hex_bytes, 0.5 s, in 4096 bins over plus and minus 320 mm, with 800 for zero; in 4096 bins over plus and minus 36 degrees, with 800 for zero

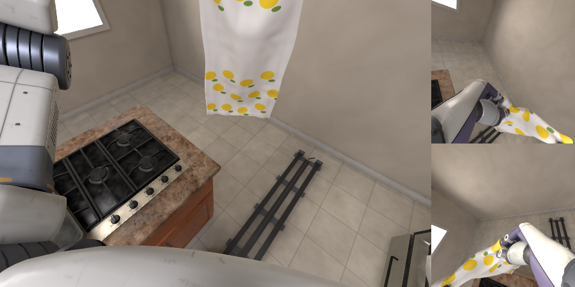R 159 -46 439, -78 45 44, 60 32 74, 0, tips 16 42 125, 23 55 127, 5 50 126, -12 47 122, -27 49 110. L -37 -46 469, 87 45 19, 36 -32 -88, 0, tips 15 -40 124, 22 -52 126, 2 -48 125, -12 -47 122, -28 -49 110. Base. Head 9 52. Camera 1629, 0 78 62, 100 0 0

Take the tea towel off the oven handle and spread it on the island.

800800800800800800FFF800800800800800800800800800800800800800800800800800800800800800FFF8008008008008008008008008008008008008008008004E2A28BCD800800
